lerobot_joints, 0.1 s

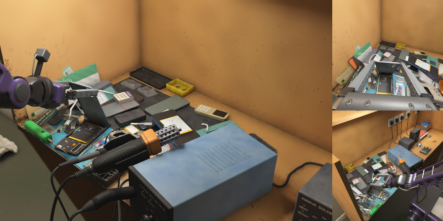R joints -86 43 -43 122 -147 30 12, 495 367 932, 87 24 -42, 26 -96 0, 75. Torso joints 78. Camera -68 -455 1493, 62 57 -54, 68 -73 1
{"j1.pos": -85.9, "j2.pos": 42.6, "j3.pos": -43.1, "j4.pos": 122.2, "j5.pos": -146.6, "j6.pos": 30.2, "j7.pos": 12.1, "grip.pos": 93, "t1.pos": 78.4}

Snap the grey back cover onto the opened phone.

{"j1.pos": -88.0, "j2.pos": 41.2, "j3.pos": -43.3, "j4.pos": 124.7, "j5.pos": -146.0, "j6.pos": 27.4, "j7.pos": 11.8, "grip.pos": 81, "t1.pos": 78.6}
